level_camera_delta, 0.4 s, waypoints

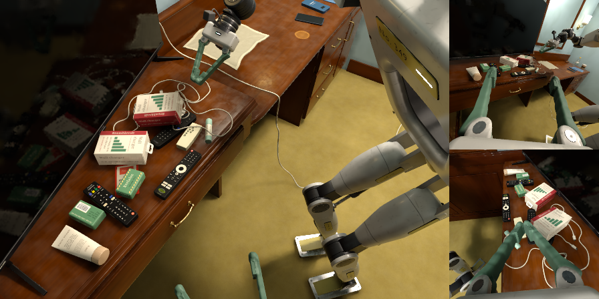R -80 613 755, -50 62 -61, -82 -11 56, 0. L -11 587 184, -38 7 92, 92 -8 39, 124. Camera 789, 0 78 63, 100 0 0

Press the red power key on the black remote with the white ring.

R472594389555499490501 L500500500
